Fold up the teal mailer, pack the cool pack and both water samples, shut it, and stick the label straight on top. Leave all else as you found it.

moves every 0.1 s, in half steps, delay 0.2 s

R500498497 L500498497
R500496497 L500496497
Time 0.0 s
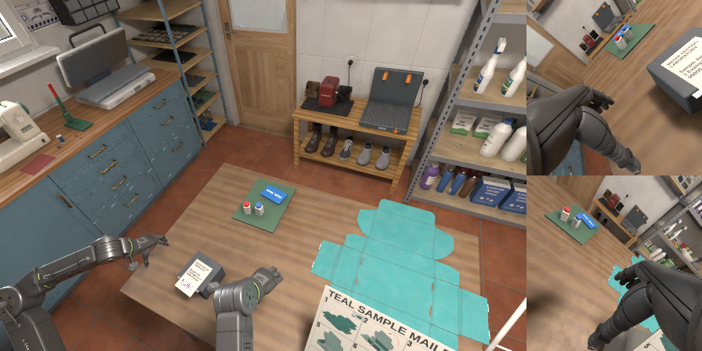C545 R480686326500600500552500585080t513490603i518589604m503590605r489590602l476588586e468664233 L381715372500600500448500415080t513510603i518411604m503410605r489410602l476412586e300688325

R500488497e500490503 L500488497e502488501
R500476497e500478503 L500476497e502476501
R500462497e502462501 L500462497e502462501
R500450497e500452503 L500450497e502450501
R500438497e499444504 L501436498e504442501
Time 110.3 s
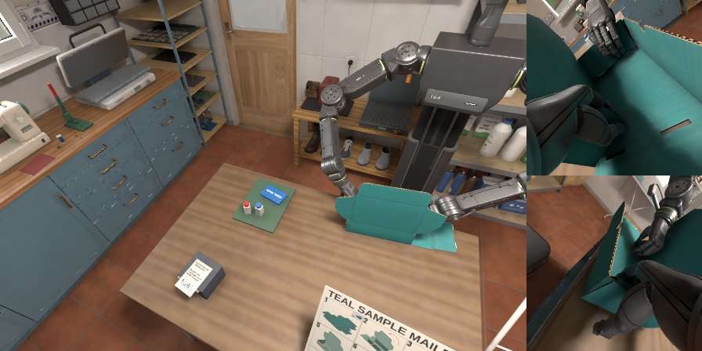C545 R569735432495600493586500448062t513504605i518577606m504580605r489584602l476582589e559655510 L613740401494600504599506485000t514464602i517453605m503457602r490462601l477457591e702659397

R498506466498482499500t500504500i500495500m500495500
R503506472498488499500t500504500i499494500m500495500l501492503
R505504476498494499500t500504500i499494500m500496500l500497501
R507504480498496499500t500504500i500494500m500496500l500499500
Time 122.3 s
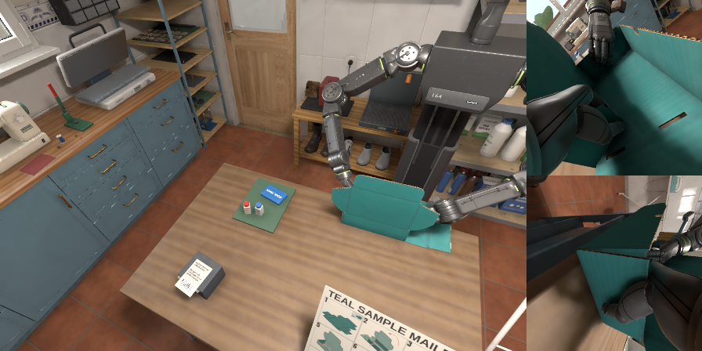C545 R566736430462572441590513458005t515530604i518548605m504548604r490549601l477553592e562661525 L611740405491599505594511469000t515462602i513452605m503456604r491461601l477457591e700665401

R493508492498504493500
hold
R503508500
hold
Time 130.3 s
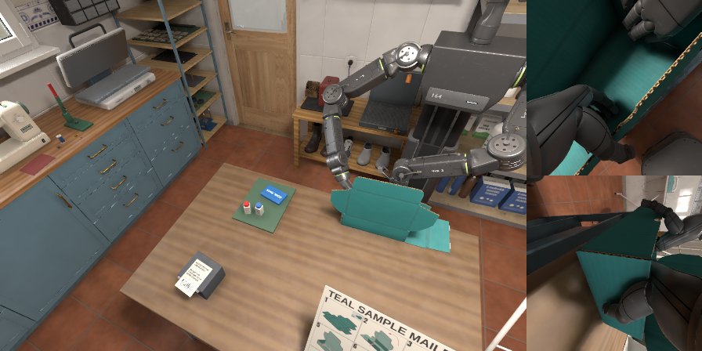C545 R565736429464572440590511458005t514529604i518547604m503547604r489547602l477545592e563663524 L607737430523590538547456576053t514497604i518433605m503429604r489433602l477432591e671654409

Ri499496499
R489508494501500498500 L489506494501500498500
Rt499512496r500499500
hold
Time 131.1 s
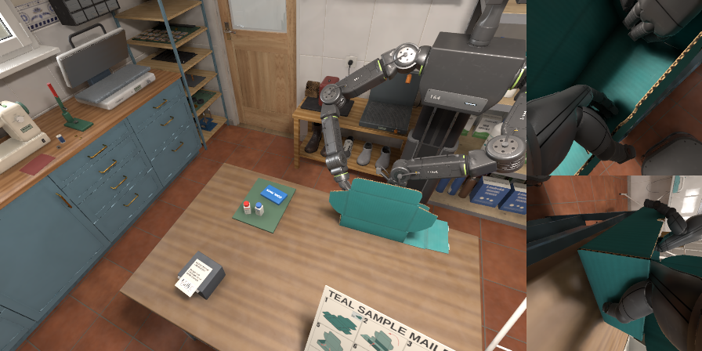C545 R563736428462572441590514459005t514531604i517549605m503548605r489547602l477545592e561661524 L605737429523590537547456576052t514497604i517433605m503430604r489433602l477432591e671653409

Rt502527487i499486494m501494497 L508504506492500504500t499505501i500489501m500491501r500489500l499491499
Ri499486494 L510502510488498506500t499506500i500487500m500488501r500485500l500489498
L512500511484498508500t499498499i500492499m500495500r500494500l501497500
L512492511482498511500t500502500i500485498m500490500r500494500l501497499
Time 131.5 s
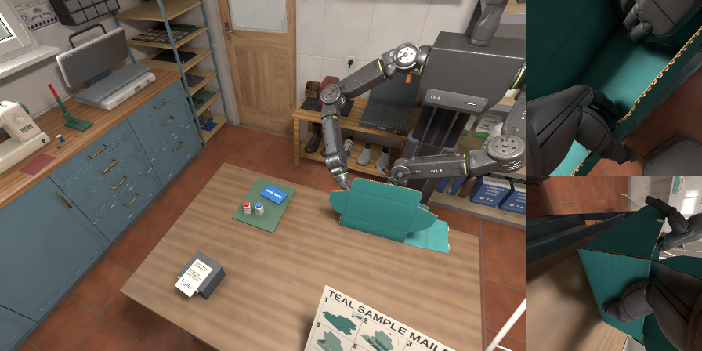C545 R563736428462571441590514459004t514531604i517548605m504548604r490546602l477545592e562662524 L606736430522591535548459577059t513501605i517431606m503427605r489426602l477425591e671653409

L509478512478498513500t500502500i500486498m500491500l500498499
L509450514472498517500t500509499i500483497m500485499r500491500l499492497e498468486
R506508502 L509424514466500519500t500508499i500492499r500492500l499493497
R514508505497500500500 L511406516460500523500i500498500m500496500e486440485
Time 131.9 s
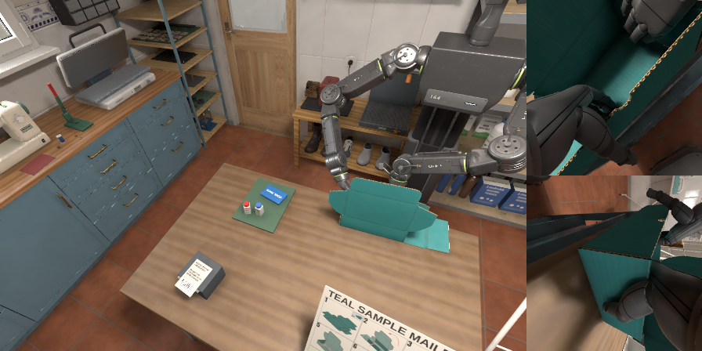C545 R563736428463571441590514459004t514531604i517548605m504548604r490546602l477545592e562662524 L607735431515595526549470582075t513503605i518415605m503416605r489417603l477420589e672652408

R522508511497504500500 L518404513459504524500l500496498e480428487
R528510516497506500500e494490505 L552426497468518523500i500502501e510426467
R533510523497506500500e491486506 L594454475474534521500e555432444
R535510524497508500500e494486505 L627476458482548517500e598442426
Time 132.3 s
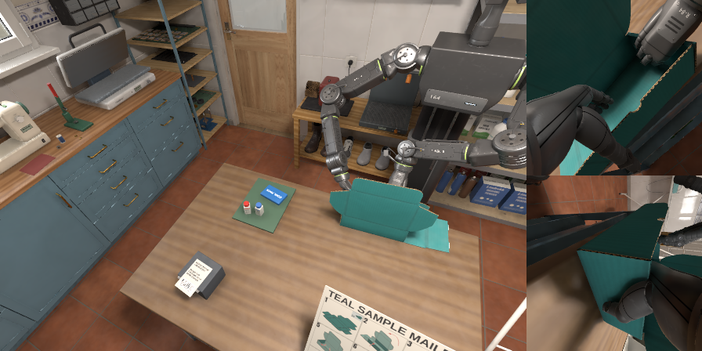C545 R564736428462571441590514458004t514531604i517548605m504548605r490547602l477545592e562661525 L608721433503600506552493585080t513510603i518410604m503410605r489410603l476413586e671644405

R539510522497508500500 L645488451486556515500e625448424
R537512518 L649492449488558513500e653464430
R529514514497504500500 L645494454489554512500e686488440
R519518512 L634498466490546513500e696512460
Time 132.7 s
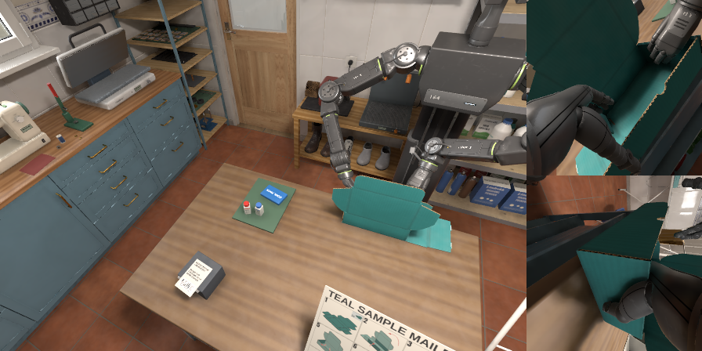C545 R567736431460571443588513455004t513531604i517548605m504548605r490547602l477545592e560658526 L625717426493600495571508570080t513510603i518411604m503410605r489410603l477412586e681634395

R511522508 L620502478490534513500e692532482
L599510492490518510500e659548502
L578516506491502508500e621562516
L555526524494484505500e575582527
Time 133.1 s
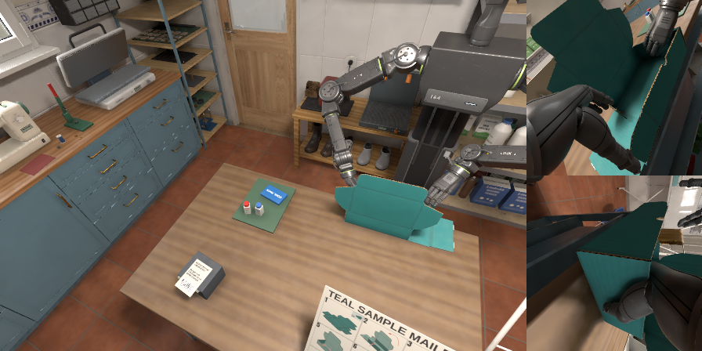C545 R570736432460572443588513454004t513531604i517548605m504548604r490547602l477545592e560658527 L645716420484599493585517550080t513510603i518411604m503410605r489410603l477412586e709634387

R504522505 L537530538495472504500e542602537
L522530544496466505500e537618551
L511526546499468504500e557634573
L507522540499470504500e594654614
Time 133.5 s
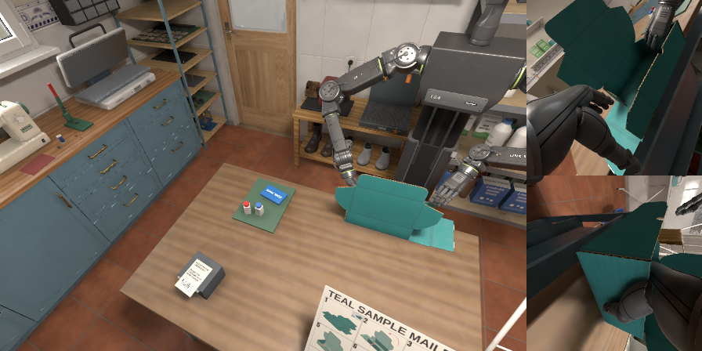C545 R570736432460572443588513454004t513531604i517548605m504548604r490547602l477545592e560658526 L653720423482598488580522555080t513510603i518411604m503410605r489410603l477412586e725645390

L509524537498468503500e615666662
L516528535494464501500e614660701
L523530530493464500500e590628703
L521524518494472498500e560580650
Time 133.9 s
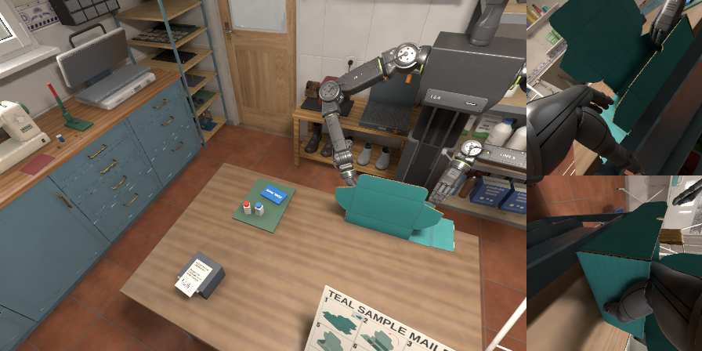C545 R570736432460572443588513454004t513531604i517548605m504548604r490547602l477545592e560658526 L654723430482597485570523568080t513510603i518411604m503410605r489410603l477412586e736668404

hold
L509506502
L503502500
hold
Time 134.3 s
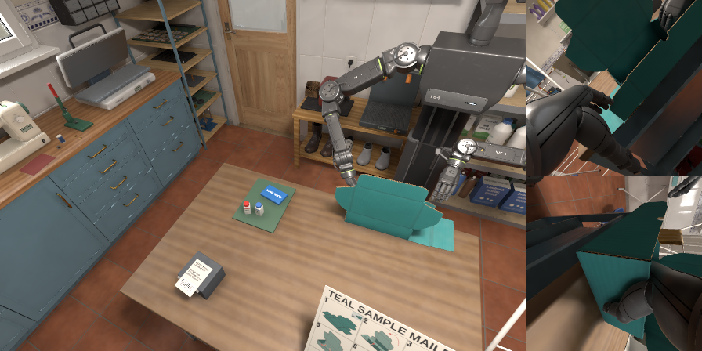C545 R570736432460572443588513454004t513531604i517548605m504548604r490547602l476545592e560658526 L657726433485597481560524576080t513510603i518411604m503410605r489410603l477412586e747684429

hold
L475520496505488496500e476528535
L454538491509480494500e455548569
L447542470508486496500e457548573
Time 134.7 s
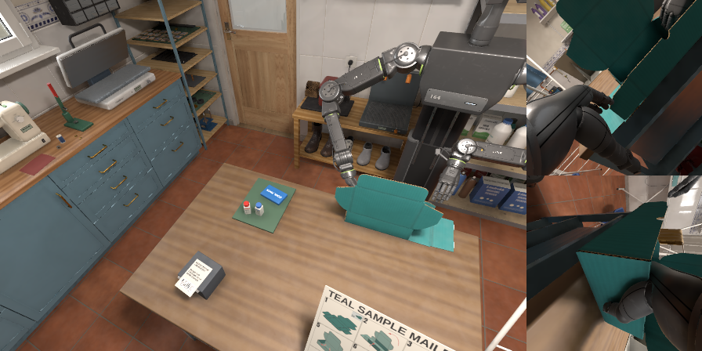C545 R570736432460572443588513454004t513531604i517548605m504548604r490547602l476545592e560658526 L657727433485597480559525577080t513510603i518411604m503410605r489410603l477412586e748685431

L455532451500498500500e476530555
L455522436492512507500e488514526
L449514434487518510500
L436510449487518510500
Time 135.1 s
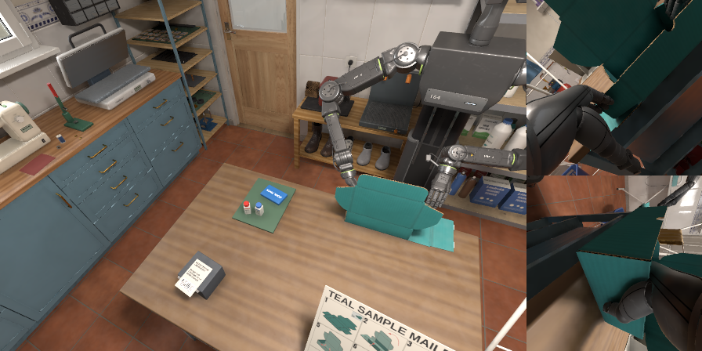C545 R570736432460572443588513454004t513531604i517547605m504548604r490547602l476545592e560658526 L649732429488598482555521581080t513510603i518411604m503410605r489410603l477412586e742691440

L424506471488514509500
L418502499496508502500i501497499
L418496523505504496500
L427492547513502490500i501497499
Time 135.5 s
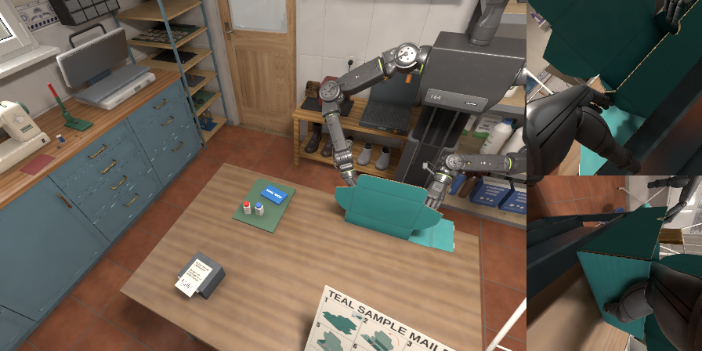C545 R570736432460572444588513454004t513531604i517547605m504548604r490547602l476545592e560658526 L639734422482596477560529574080t513510603i517412605m503410605r489410603l477412586e738692440

L440488563517500488500
L458490566517500488500e446520555
L475492559513500490500e465518563
L489496542e482512554
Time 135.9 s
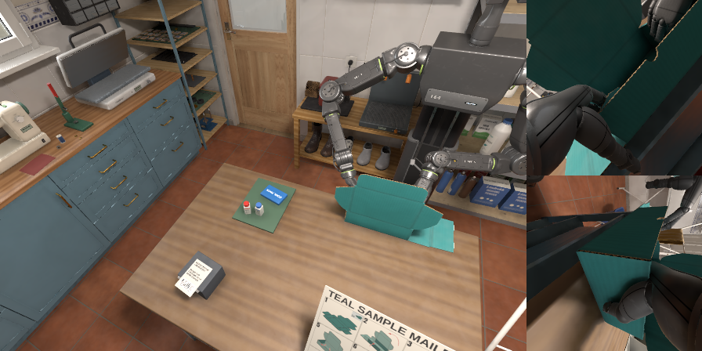C545 R570736432460572444588513454004t513531604i517548605m504548604r490547602l476545592e560658526 L629733429486598483562522575080t513510603i517409604m503410605r489410603l477412586e726696443

L496498519i501501500e493506532
L502496491499500502500i501502501e505502516
L507490468494500505500e514498501
L510478457492500507500i500502501
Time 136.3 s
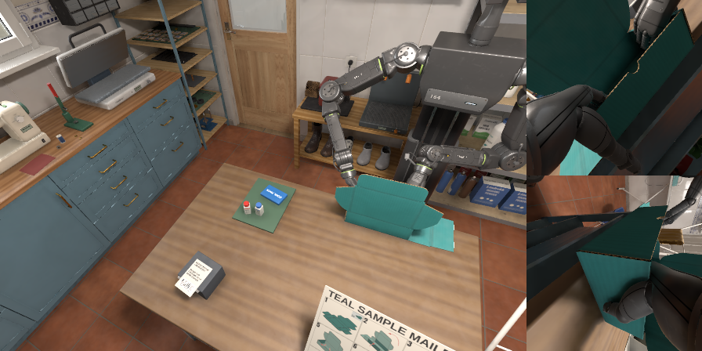C545 R570736432460572443588513454004t513531604i517548605m504548604r490547602l476545592e560658526 L627732435490599487563517576080t513510603i518409604m503410605r489410603l477412586e722698451

L513464457492500507500
L512446464492500507500e515500504
L509436474e508504526
L508448483495500504500e502504531
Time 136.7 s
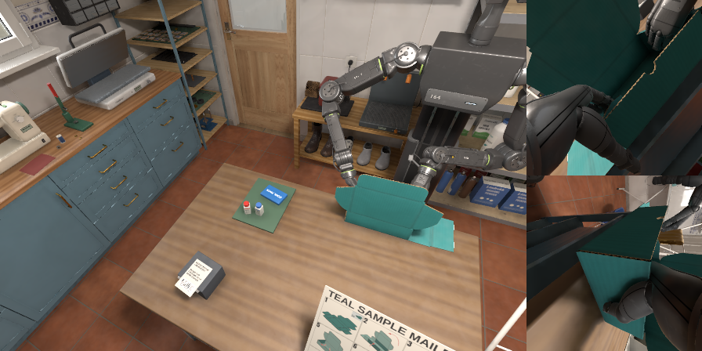C545 R570736432460572443588513454004t513531604i517548605m504548604r490547602l476545592e560658526 L628728429486598484562521575080t513510603i518411604m503410605r489410603l477412586e724698451

Li499500500
hold
hold
hold
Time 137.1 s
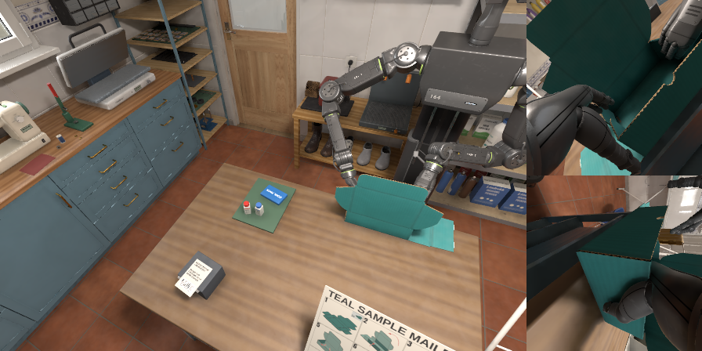C545 R570736432460572443588513454004t513531604i517548605m504548604r490547602l476545592e560658526 L629721426484597482562524575080t513510603i518411604m503410605r489410603l477412586e725698454

hold
hold
hold
L501502498
hold
